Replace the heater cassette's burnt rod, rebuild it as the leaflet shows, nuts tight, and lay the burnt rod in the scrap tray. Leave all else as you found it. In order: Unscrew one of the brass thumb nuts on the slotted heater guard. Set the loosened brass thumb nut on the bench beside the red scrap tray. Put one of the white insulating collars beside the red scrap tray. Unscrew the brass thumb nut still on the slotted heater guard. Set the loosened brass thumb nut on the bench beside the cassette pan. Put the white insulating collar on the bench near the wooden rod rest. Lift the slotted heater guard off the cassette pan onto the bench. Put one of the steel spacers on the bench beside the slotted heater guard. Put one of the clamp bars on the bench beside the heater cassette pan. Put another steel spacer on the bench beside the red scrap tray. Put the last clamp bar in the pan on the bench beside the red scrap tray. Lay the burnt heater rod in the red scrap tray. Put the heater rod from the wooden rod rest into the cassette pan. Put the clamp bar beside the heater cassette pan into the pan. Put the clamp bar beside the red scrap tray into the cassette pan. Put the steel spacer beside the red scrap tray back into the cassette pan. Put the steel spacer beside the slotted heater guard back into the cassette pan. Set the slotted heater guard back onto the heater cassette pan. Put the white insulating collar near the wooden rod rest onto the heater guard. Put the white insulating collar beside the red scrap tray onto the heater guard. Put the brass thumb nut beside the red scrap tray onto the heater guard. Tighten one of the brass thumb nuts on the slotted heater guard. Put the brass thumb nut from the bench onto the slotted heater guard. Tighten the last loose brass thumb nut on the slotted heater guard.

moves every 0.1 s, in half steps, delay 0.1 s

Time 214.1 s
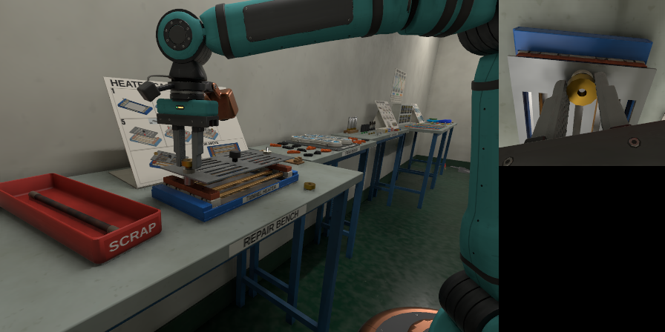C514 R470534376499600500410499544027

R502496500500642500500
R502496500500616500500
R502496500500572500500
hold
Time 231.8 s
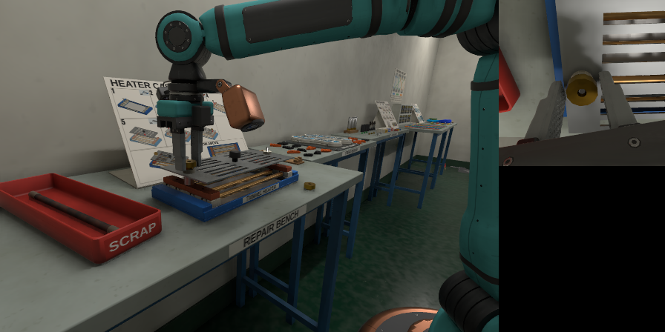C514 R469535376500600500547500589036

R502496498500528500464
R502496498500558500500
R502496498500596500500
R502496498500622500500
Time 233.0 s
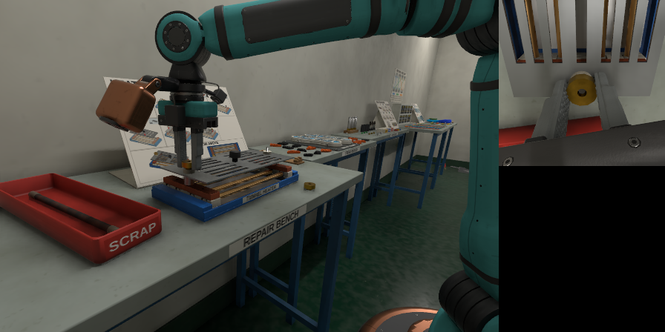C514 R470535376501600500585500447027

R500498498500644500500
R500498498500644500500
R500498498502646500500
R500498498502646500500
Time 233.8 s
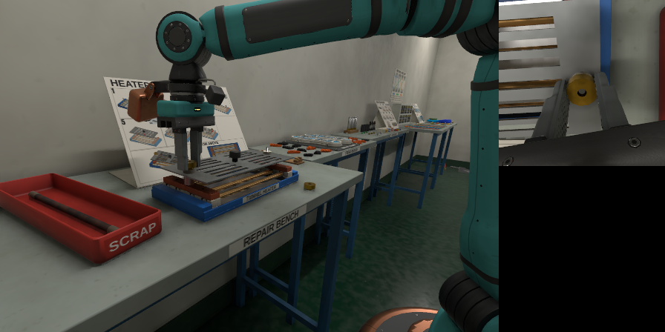C514 R470535376500600499442499419027

R500498500502584500500
hold
hold
R502496500500506500500
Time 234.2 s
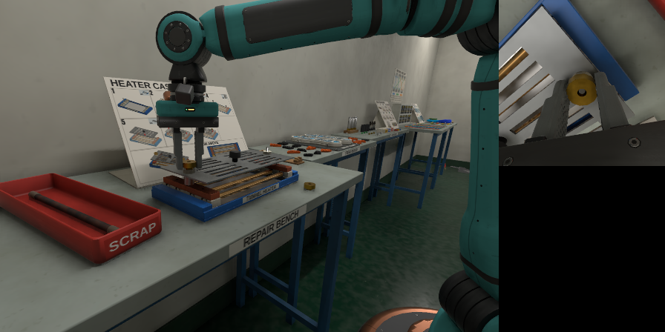C514 R470535376500600500408500460027

hold
R502496500500504500517
R502490500
R502480500500502500500
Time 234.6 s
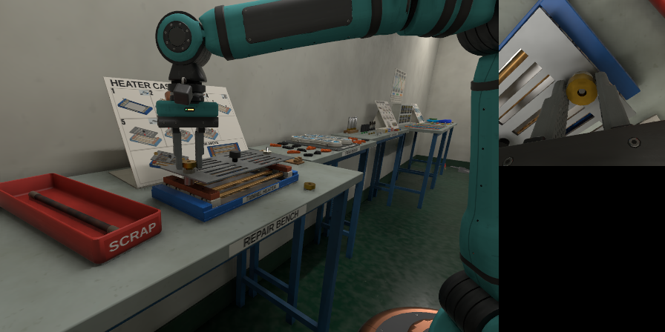C514 R470535376500600500408500462040

R508466501500498500500
R519456505500490500500
R551460519500466500500
R589472534500438500500
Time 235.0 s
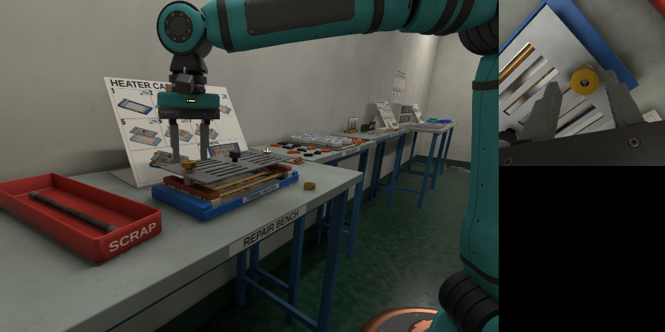C514 R471530376500600500408500460044

R625484550500412500500
R646492560500394500500
R655496564500386500500
R659498565500382500500
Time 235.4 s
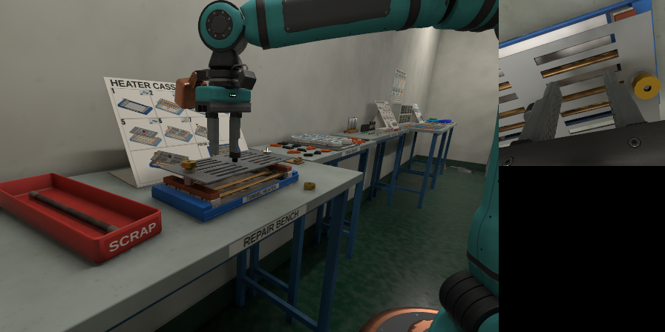C514 R490528385500600500438500422044

R661498565500382500500
R663498565500382500500
R659500565500384500500
R656506562500384500500
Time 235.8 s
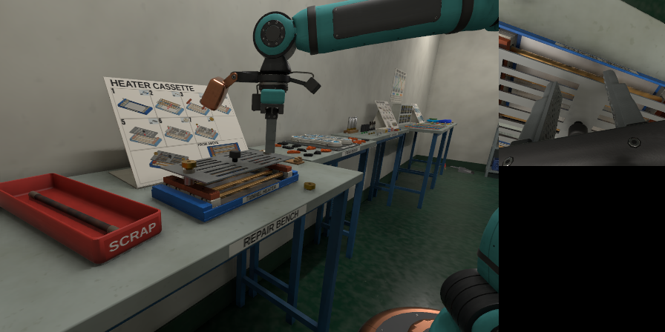C514 R515528396500600500499500400044

R637530555500386500500
R614562546500388498500
R578582532500404498500
R546584518500428498500
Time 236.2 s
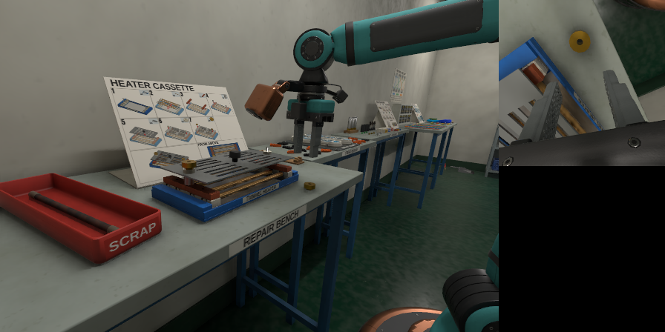C514 R537534405500600499559500419044

R521562508500456500500
hold
hold
hold
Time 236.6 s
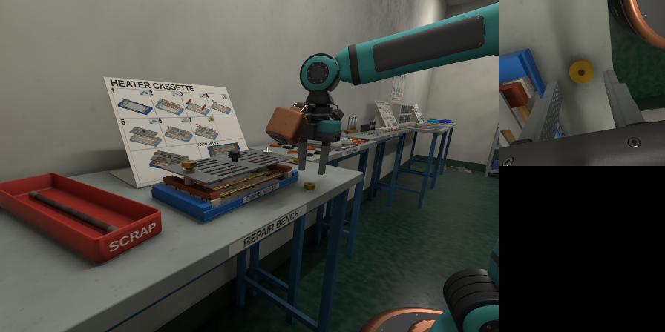C514 R540544407500600499578500437044

hold
hold
R500498498
hold
R498500498
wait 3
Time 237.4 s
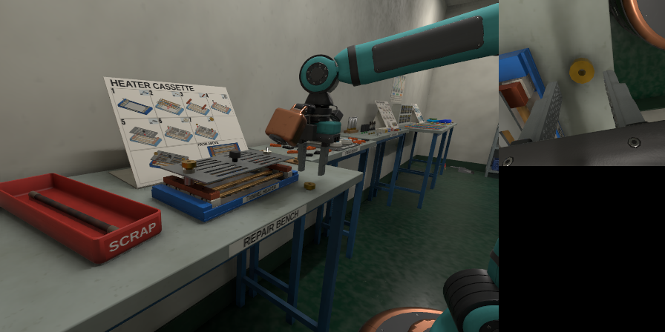C514 R540544407500600499578500437044

R500524498
R500550498
R500564498
R502556498
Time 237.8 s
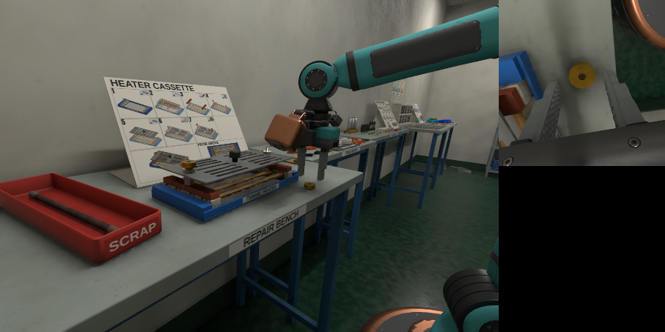C514 R540549407500600499578499437044

R502534498
R502516498
hold
hold
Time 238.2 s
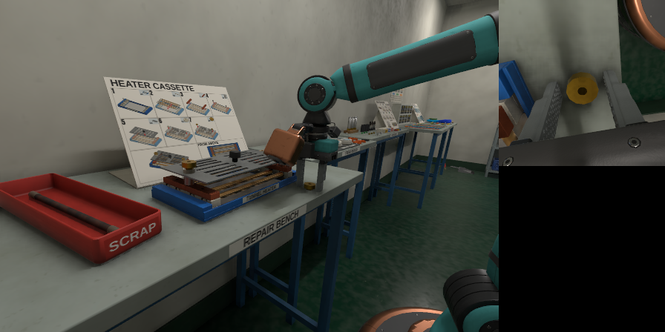C514 R540555407500600499578499437044

hold
R502498498502500500460
R502498498502500500460
R502498498500500500466
hold
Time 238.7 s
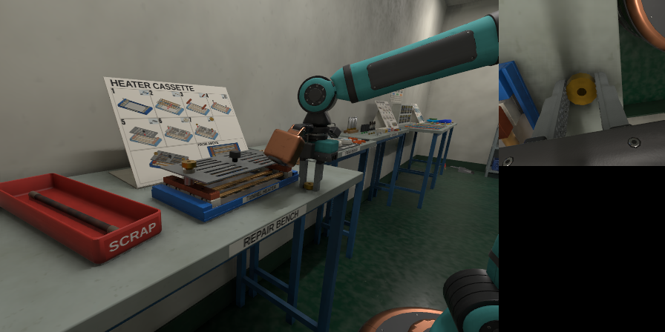C514 R540555407500600500578500437027

R500494498
R500478498
R500454498500498500500
R500418500502492500500
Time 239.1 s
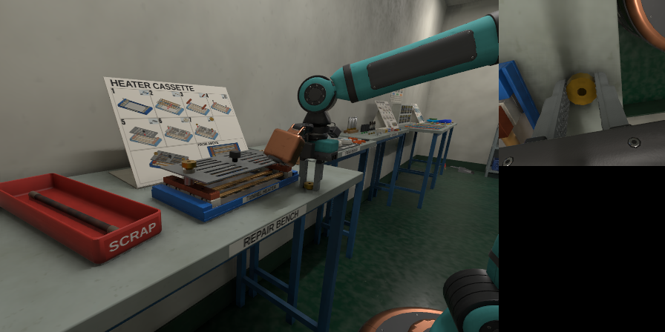C514 R540554407500600500578499437027

R497390504500480500500
R483374515500452500500
R464374530500422498500
R438398554500400498500
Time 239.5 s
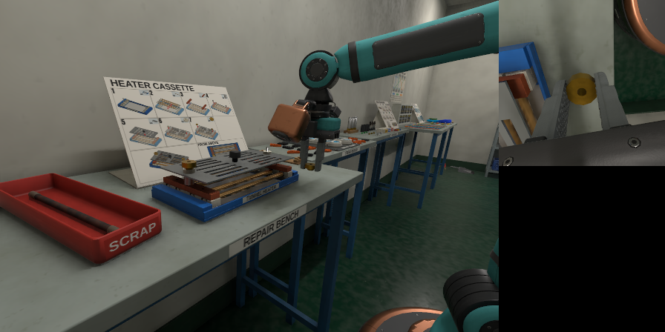C514 R539539407500600500584500446027

R416426573500390498500
R402452586500388498500
R397466589500388500500
R409476579500402500500
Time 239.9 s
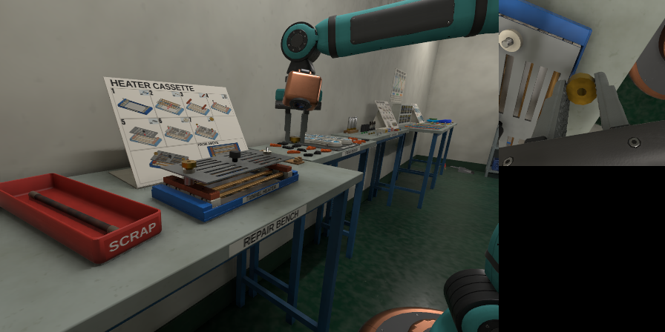C514 R527525417500600500600500501027

R426482564502420500500
R455488539502448500500
hold
hold
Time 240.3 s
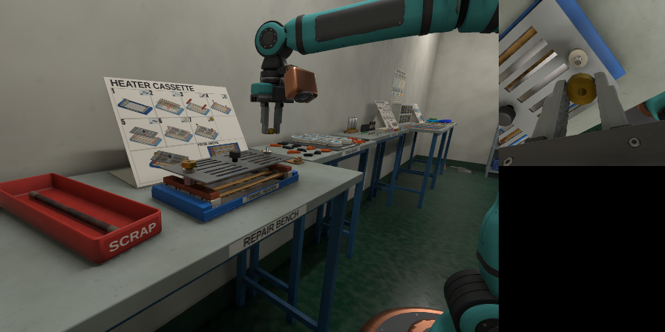C514 R514522428501600500588499548027

hold
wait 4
R504498501
hold
hold
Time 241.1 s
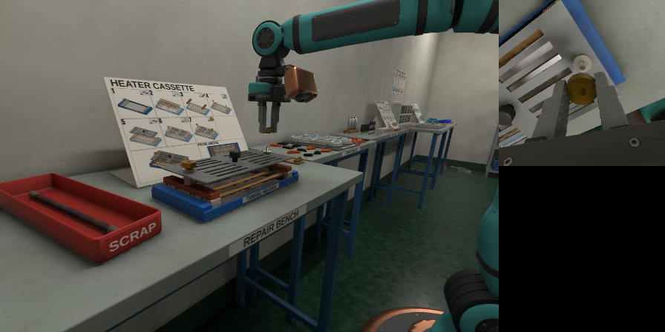C514 R513522429500600500586499551027

R504496499
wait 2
R502518500500488500500
R502540500500478500500
R502554500500476500500
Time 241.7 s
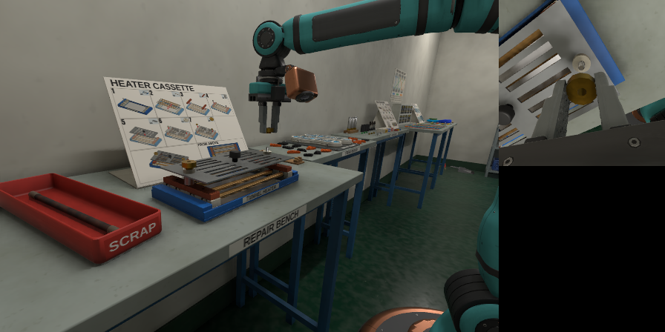C514 R513522429500600500585500552027

R504552499500484500500
R504544499
R504534499
hold
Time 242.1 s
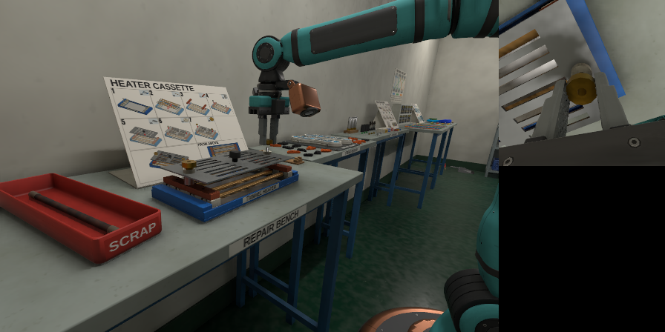C514 R513531429501600500579499561027

R502508498
hold
hold
R502500498500522500500
R504500499500548500500
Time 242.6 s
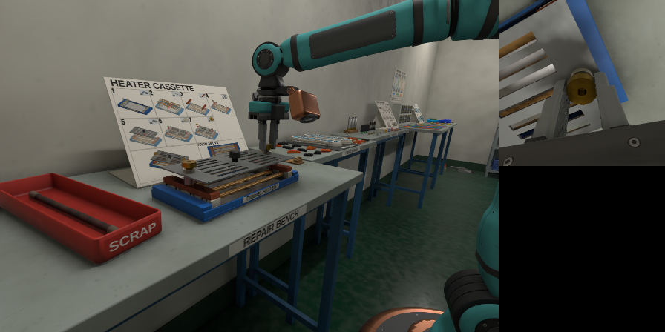C514 R513534429500600500579500561027

R504500499500584500500
R504500499500612500500
R504500499500632500500
R504500499500640500500
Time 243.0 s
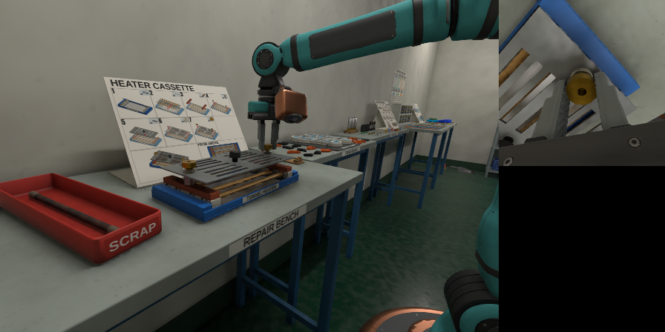C514 R513534429500600500596500528027

R504500499500642500500
R504500499500644500500
R504500499500644500500
R504500499500644500500
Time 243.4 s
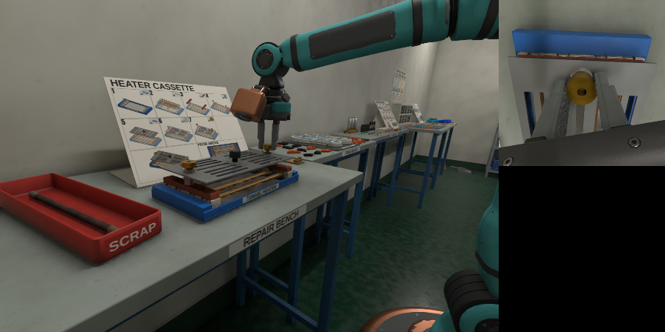C514 R513534429500600500587500452027

R504500499502644500500
R504500499500644500500
R504500499500644500500
R504500499500642500500
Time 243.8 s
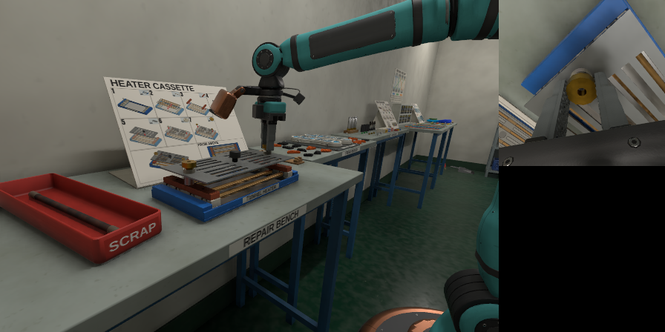C514 R513534429500600499526500403027

R504500499500642498500
R504500499500642498500
R504500499500644498500
R504500499500644498500
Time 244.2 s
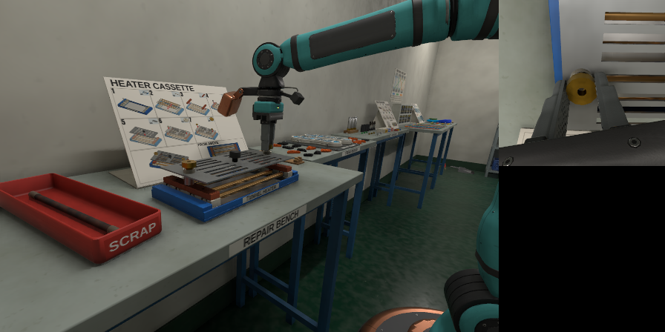C514 R513534429500600499449499414027

R504500499500644498500
R504500499500644498500
R504500499500644500500
R504500499500644500500
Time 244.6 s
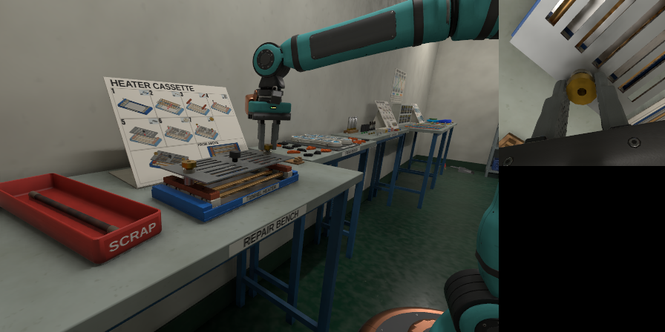C514 R513534429499600500403499477027

R504500499500644500500
R502500498500644500500
R502500498500644500500
R502500498500642500500
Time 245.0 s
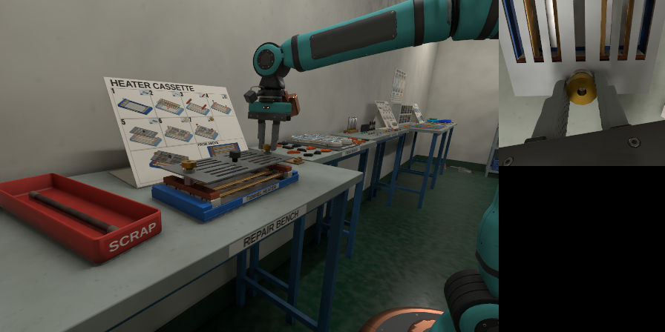C514 R513534429499600500416499555027

R502500498500642500500
R502500498500642500500
R502500498500616500500
R502500498500574500500
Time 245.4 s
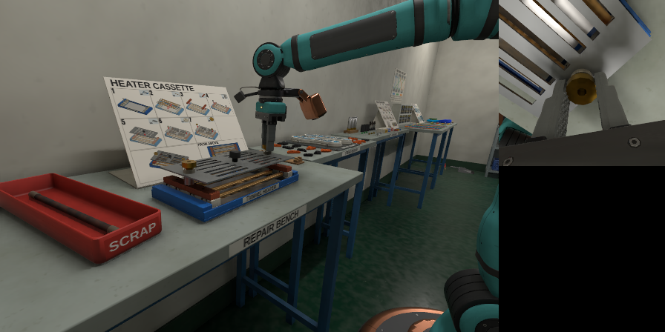C514 R513534429500600501481499598027

hold
hold
hold
hold
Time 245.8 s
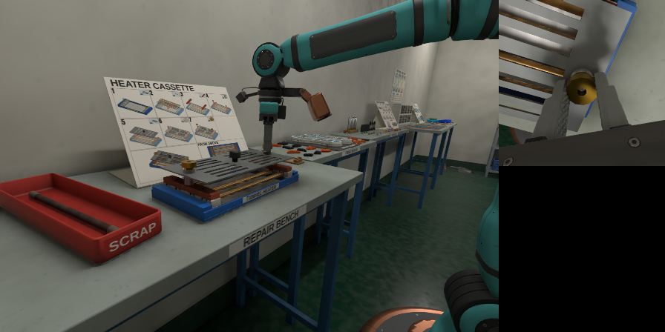C514 R513534429500600501512499599027

R502500498500478500510
R502500498500452500509
R502498498500414500500
R502496500500386500500
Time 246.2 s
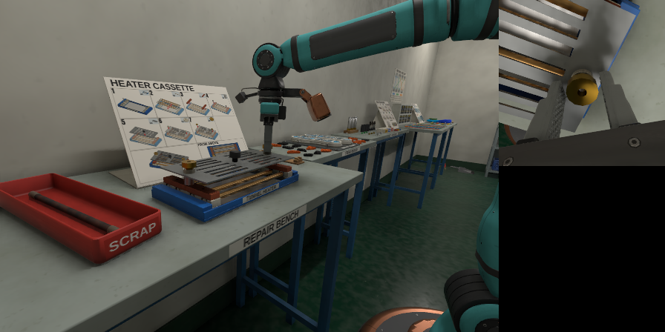C514 R513534429500600500503500600036

R502496500500368500500
R502496498500362500500
R502498498500360500500
R504496499500358500500
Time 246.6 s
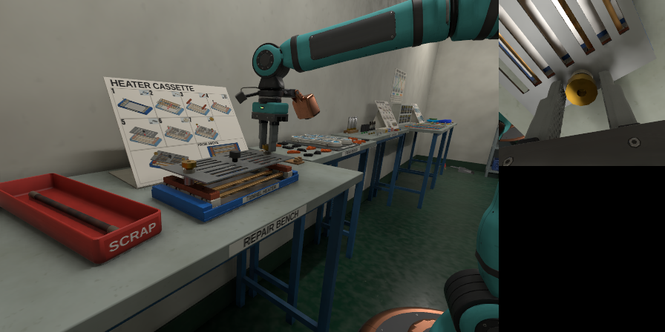C514 R513534429500600500440500580036

R504498499500358500500
R504496499500358502500
R502496498500358502500
R502496498500358502500
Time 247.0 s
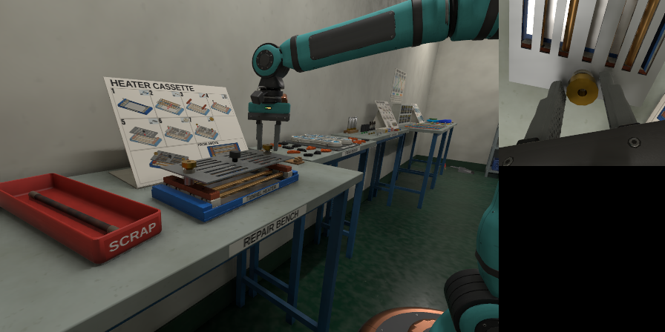C514 R513534429500600500401500512036

R502498498500358502500
R502498498500358500500
R502498500500358500500
R502496500500358500500
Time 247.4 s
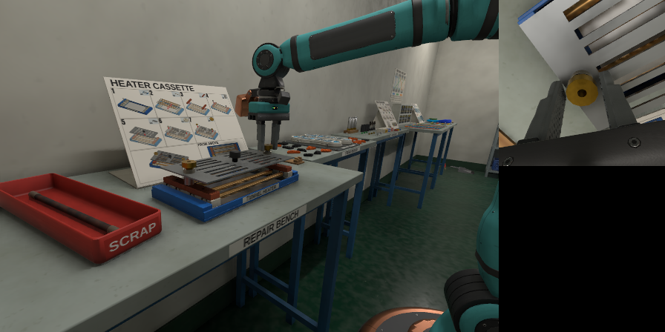C514 R513534429500600500422500437036

R502496500500358502500
R504496499498358502500
R504496499498358502500
R502498498498358500500
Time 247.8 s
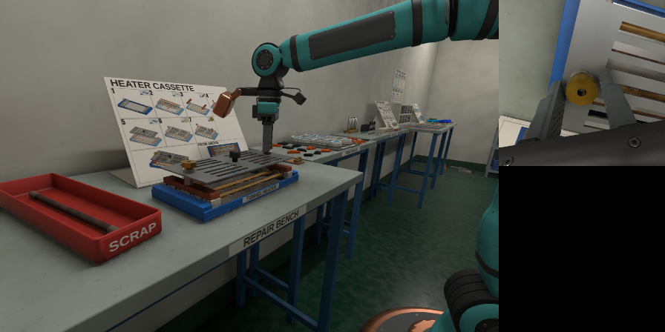C514 R513534429500600500491500400036

R502498498500358500500
R502498500500358500500
R502496500500358500500
R502496500498358500500
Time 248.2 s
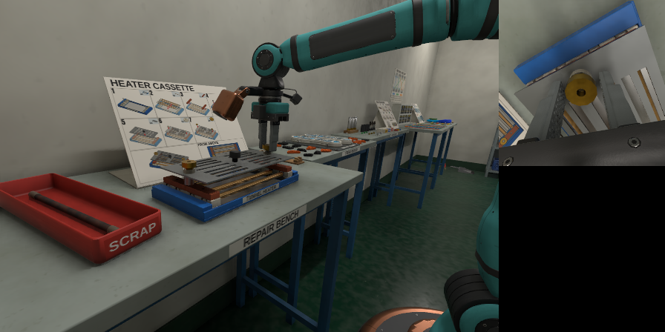C514 R513534429500600500565500424036

R502498498498358500500
R502498498498358500500
R502498498500358500500
R502496500500358500500
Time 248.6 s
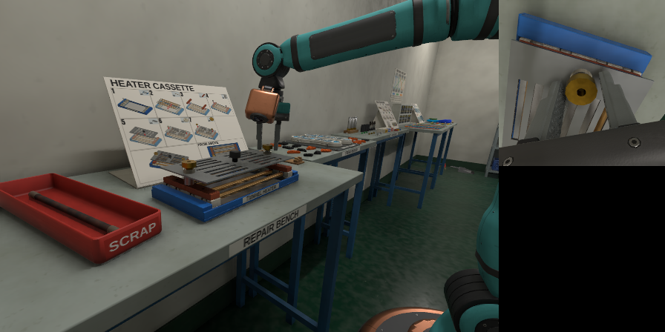C514 R513534429500600500600500495036

R502496500500386500500
R502498500500428498500
R502498498
hold
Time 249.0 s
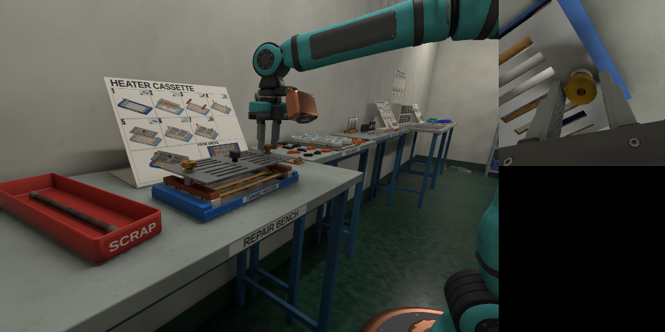C514 R513534430500600500581500558036

hold
hold
R502498498500524500464
R502498498500548502500
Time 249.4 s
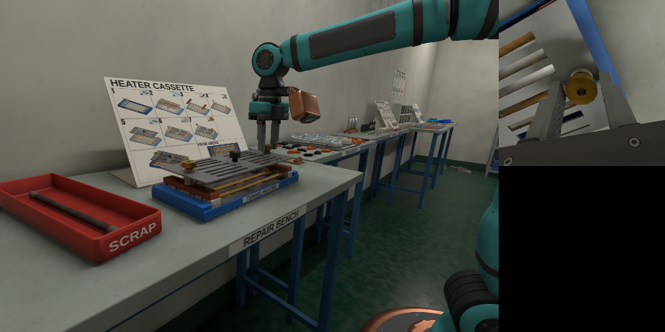C514 R513534429501600500579499561035

R502498498500586502500
R502498500500612500500
R504498501500632500500
R504498499500640500500
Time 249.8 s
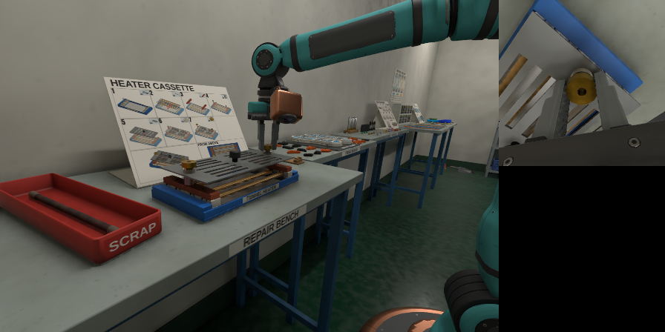C514 R513534429501600500598499519027

R504498499502642500500
R504498499502642500500
R504498499502642500500
R504498499502642500500
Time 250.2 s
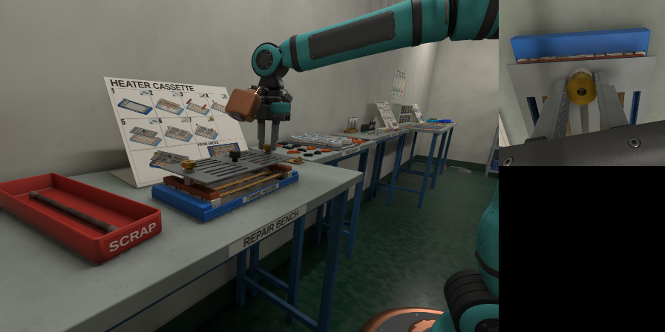C514 R513534429501600500582499443027

R504498499502642500500
R504498499502642500500
R504498499502642500500
R504498499502642500500
